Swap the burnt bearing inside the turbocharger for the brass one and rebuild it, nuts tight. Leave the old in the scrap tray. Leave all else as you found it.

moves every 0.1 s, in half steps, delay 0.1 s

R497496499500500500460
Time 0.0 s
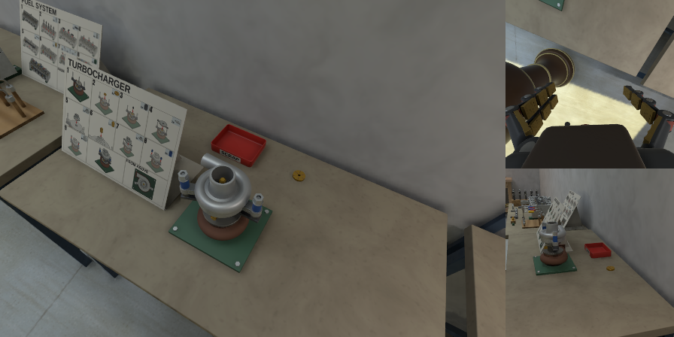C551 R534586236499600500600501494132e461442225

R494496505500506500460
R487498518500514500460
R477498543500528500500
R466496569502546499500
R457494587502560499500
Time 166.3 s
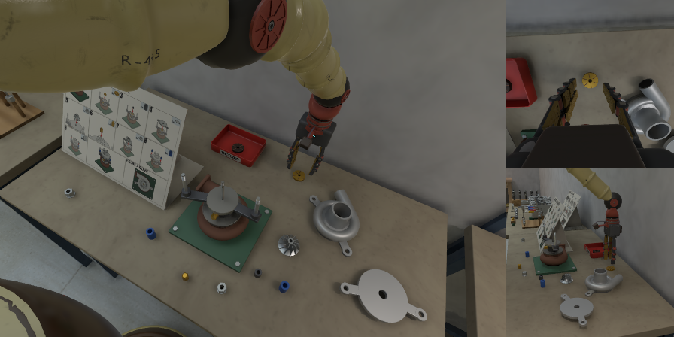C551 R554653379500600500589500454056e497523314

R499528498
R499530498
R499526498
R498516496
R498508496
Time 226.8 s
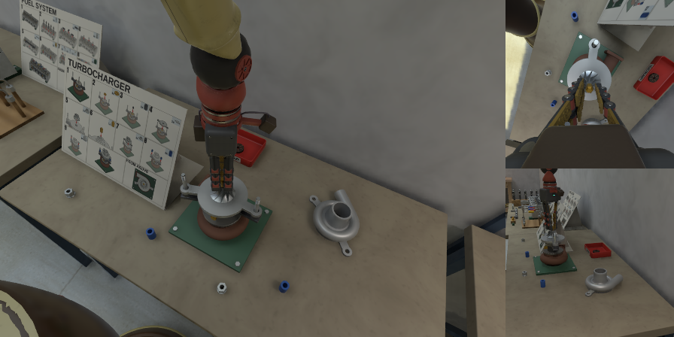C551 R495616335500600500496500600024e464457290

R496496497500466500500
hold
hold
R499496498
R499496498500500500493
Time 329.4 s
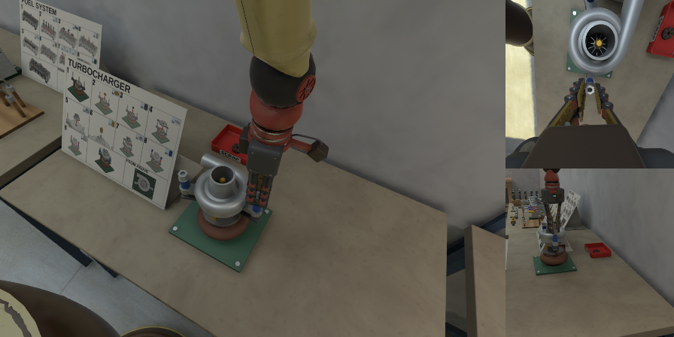C551 R515614325500600500525500597018e479452288

hold
hold
R496500497500544500500
R496500497500590500500
R496500497500610500500
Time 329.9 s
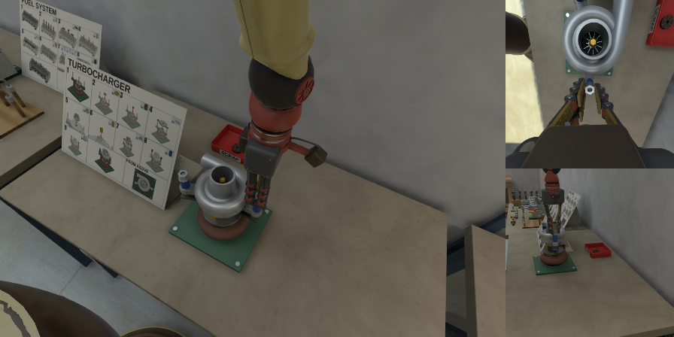C551 R515615325500600500537500593018e479453289

R498500496501610502500
R498500496501610502500
R498500496500612500500
R498498496500612500500
R498498496500610500500
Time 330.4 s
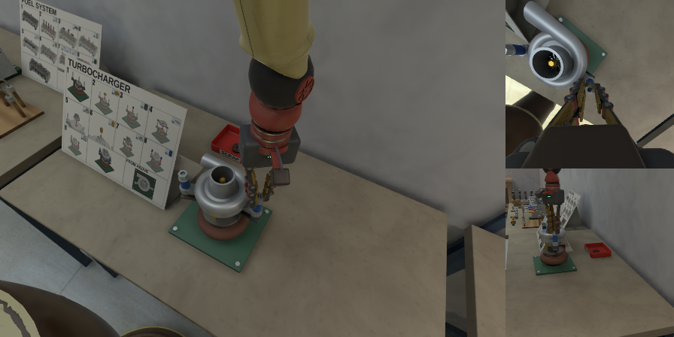C551 R515615325500600500600500509018e479453289

R498498496500610500500
R498498496502610499500
R498498496502610499500
R498498496503610501500
R498498496501610502500
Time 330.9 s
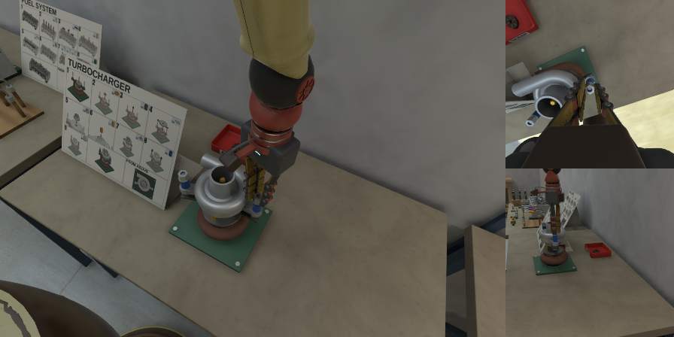C551 R515615325500600500560500420018e479453289

R498498496500610500500
R496498497500610500500
R496498497502610499500
R496498497502610499500
R496498497501610502500
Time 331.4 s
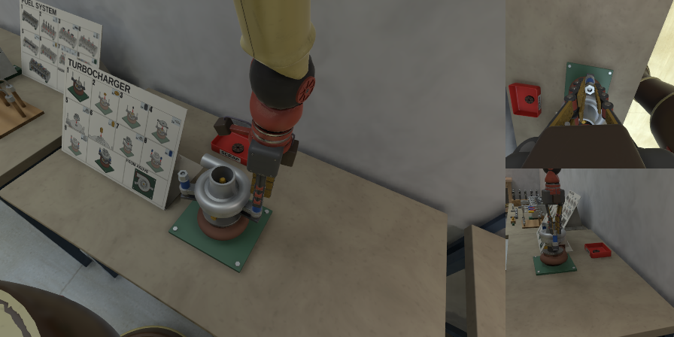C551 R515615324500600500464500407018e479454288

R496498497501610502500
R496498497502608499500
R496498497502608499500
R496498497502610499500
R496498497502610499500
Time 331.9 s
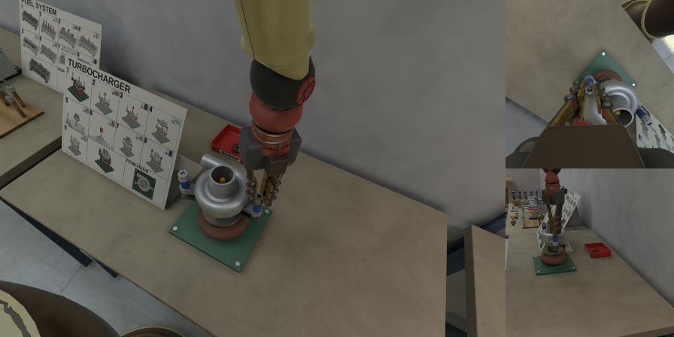C551 R515615324500600500402500480018e479454288

R496498497501604502510
R496498497501576502500
R496498497500544500500
R496496497500520500500
hold
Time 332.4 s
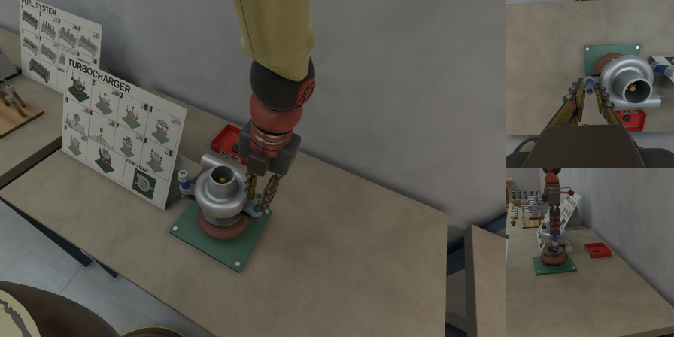C551 R515615324499600499412500547025e479454288

hold
hold
R499498498
hold
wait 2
R497496499502456499500
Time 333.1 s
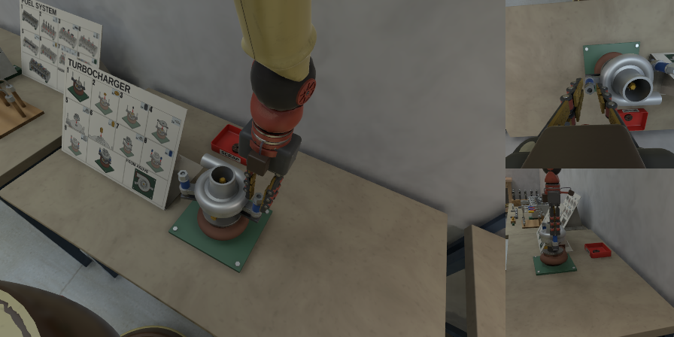C551 R515615324499600500412499548028e479454288

R497496499501410497500
R498496496499392498500
R499496498500392500500
R499496498500392500500
R499496498500392500500
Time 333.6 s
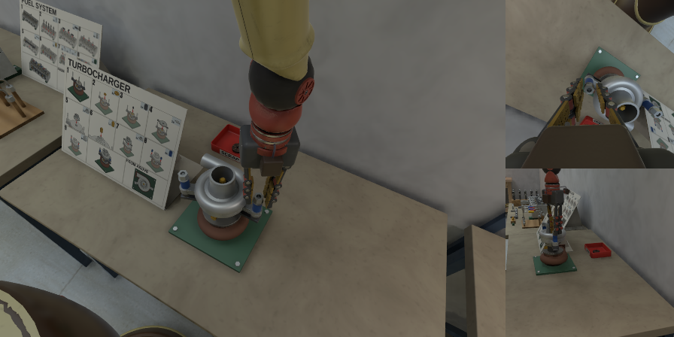C551 R515615324500600500402500479028e479454288

R496496497500392500500
R496496497500392500500
R497496499499392498500
R499496498499390498500
R499496498500390500500
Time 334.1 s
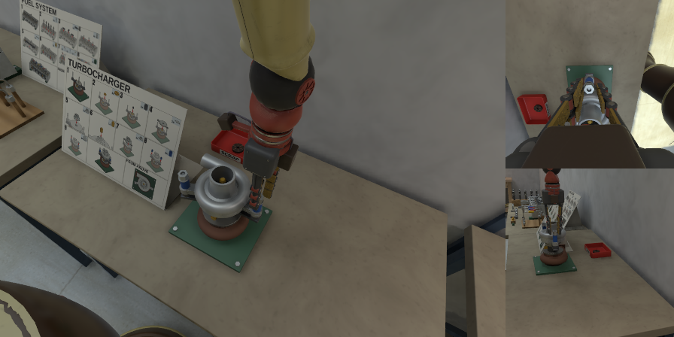C551 R515615324500600500465500406028e479454288

R498498496500392500500
R498498496500392500500
R496496497500392500500
R497496499499392498500
R497496499499392498500
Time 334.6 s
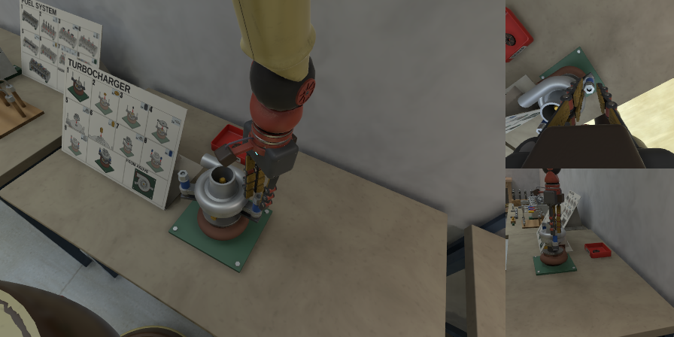C551 R515615324500600500552500415028e479454288

R497498499500392500500
R499496498500392500500
R499496498500392500500
R499496498499390498500
R497498499499390498500
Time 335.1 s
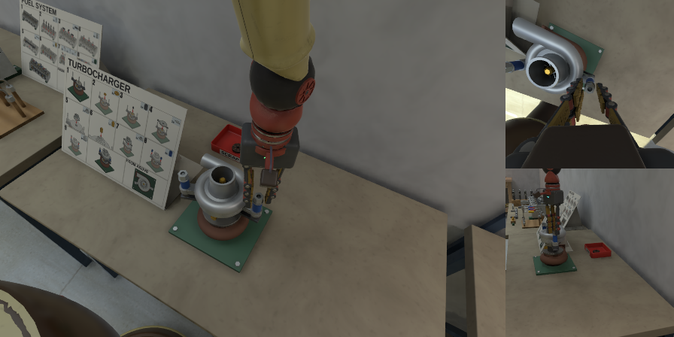C551 R515615324500600500600500508028e479454287

R497496499500392500500
R496496497500392500500
R498496496500392500500
R498496496500392500500
R499496498502398499481
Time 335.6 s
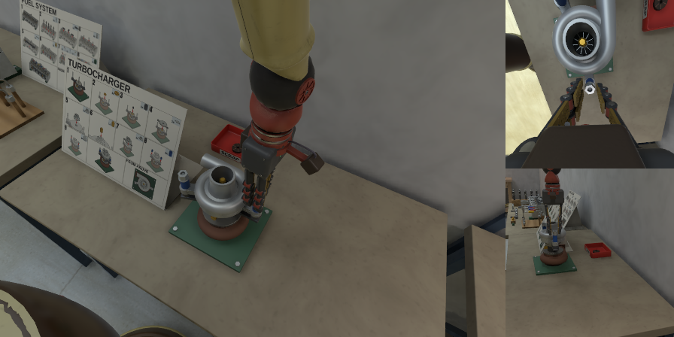C551 R515615324500600500547500588028e478455287

R497496499502424499500
R497496499500456500500
R497496499500480500500
hold
hold
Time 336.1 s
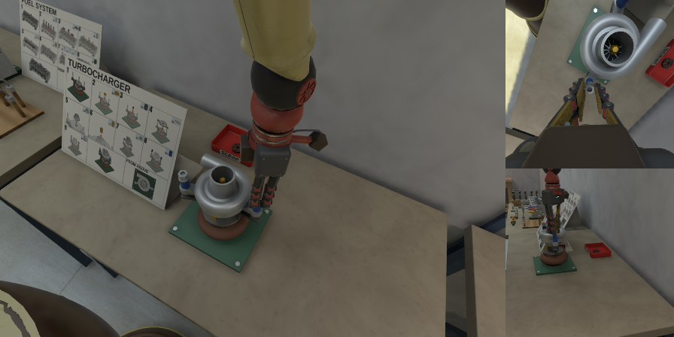C551 R515615325499600500491500600020e478455287

R499496498499500498491
R499496498499500498491
R499496498500508500500
R499496498502546499500
R499496498502586499500
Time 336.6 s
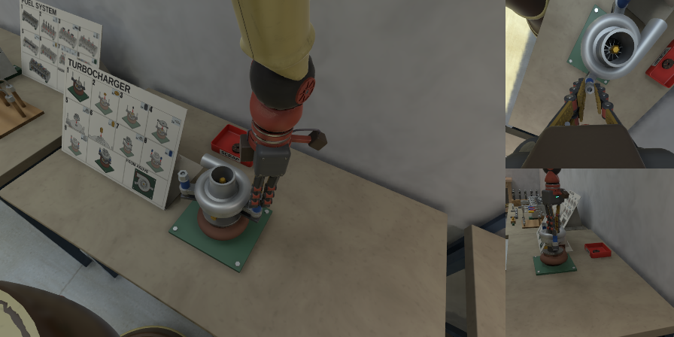C551 R515615324500600500491500600018e478455287

R499498498500604500500
R499498498500608500500
R499498498502608499500
R499498498502608499500
R499498498502608499500
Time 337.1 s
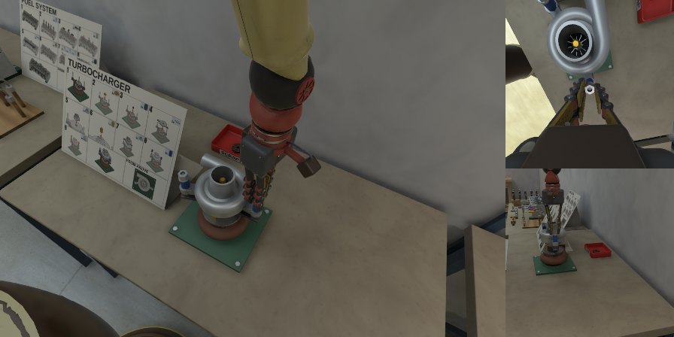C551 R515615325500600500572500569018e478455287

R499498498502610499500
R498498496502610499500
R498498496502608499500
R498498496502608499500
R498498496502608499500
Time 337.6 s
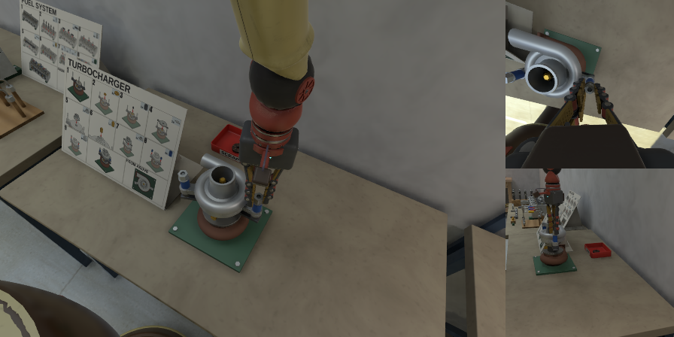C551 R515615325500600500597500476018e478455287

R498498496502608499500
R498498496502610499500
R498498496502610499500
R498498496500608500500
R496498497500608500500
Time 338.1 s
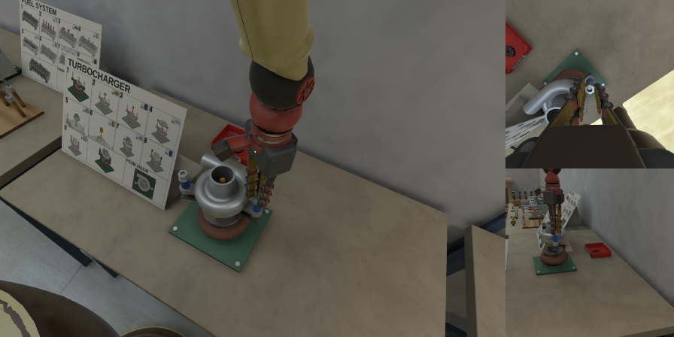C551 R515615325500600500532500405018e478455287

R496498497502608499500
R496498497502608499500
R496498497502610499500
R497498499502610499500
R497498499502608499500
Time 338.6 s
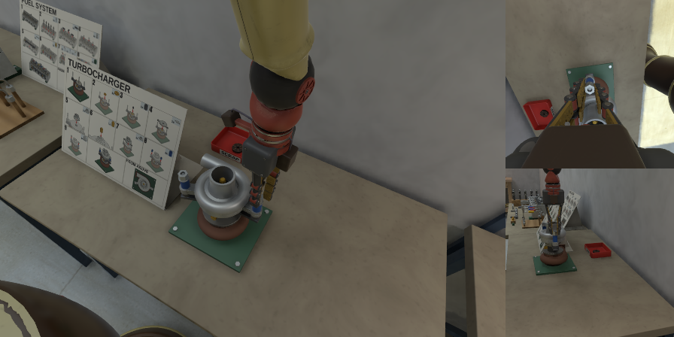C551 R515615324500600499437499422018e478455287

R497498499502608499500
R497498499502608499500
R497498499502608499500
R497498499502604499510
R499496498502576499500
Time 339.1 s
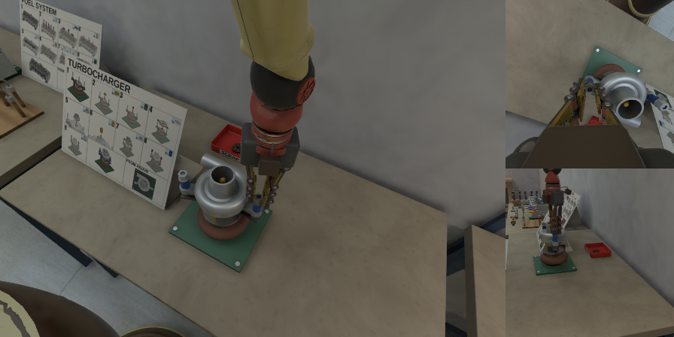C551 R515615324500600499401500511018e478456287

R499496498502544499500
R499496498502520499500
hold
hold
hold
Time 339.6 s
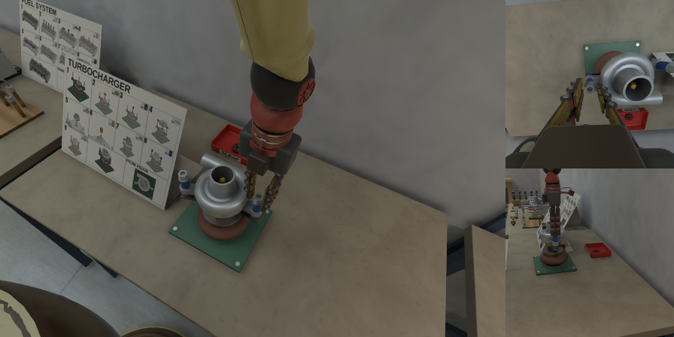C551 R515615325500600500412500548028e478455287

hold
R496498497500456500500
R496498497500410500500
R497496499500392500500
R497496499500392500500
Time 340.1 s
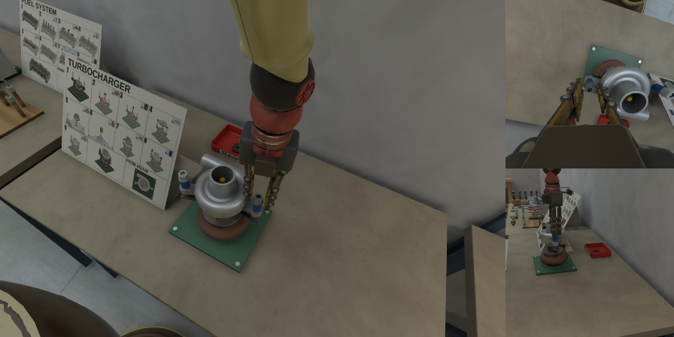C551 R515616324500600500402500518028e478456287

R499496498499392498500
R498496496499392498500
R496496497500392500500
R496498497500392500500
R499496498500392500500
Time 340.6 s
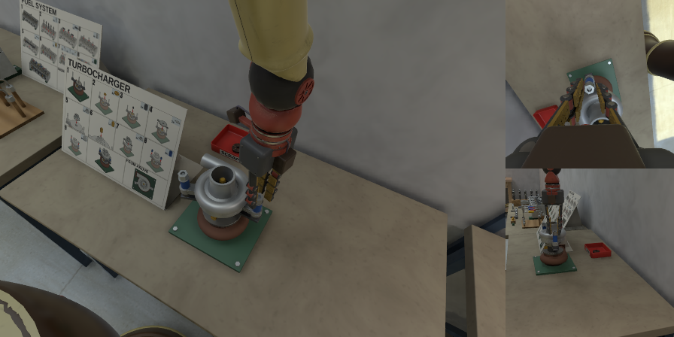C551 R515616324500600500439500421028e477456286

R499496498500392500500
R499496498500392500500
R497496499499390498500
R497496499499390498500
R497496499500392500500
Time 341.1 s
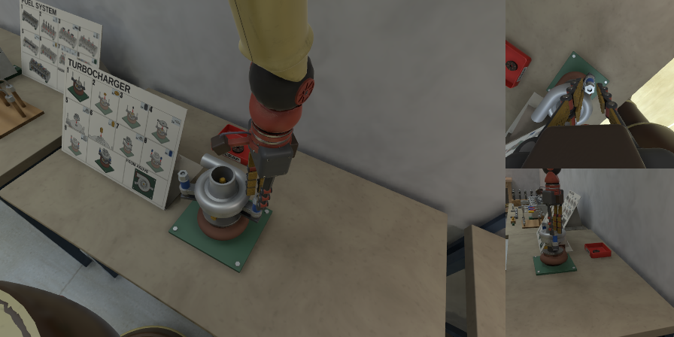C551 R515615325500600500534500406028e477456286

R499496498500392500500
R498498496500392500500
R498498496500392500500
R496496497499392498500
R497496499499392498500
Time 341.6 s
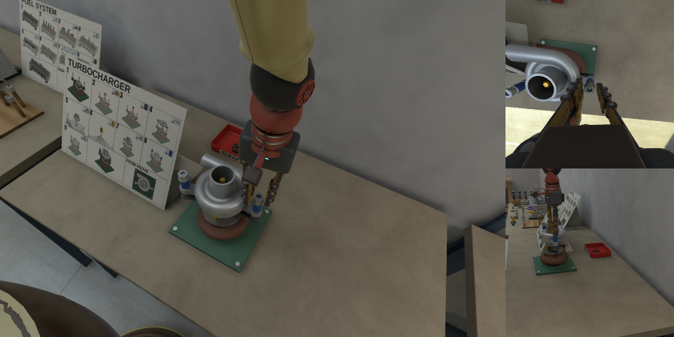C551 R515616324500600500597500478028e477456286

R496498497500392500500
R498498496500392500500
R498496496500392500500
R499496498500392500500
R497496499499392498500
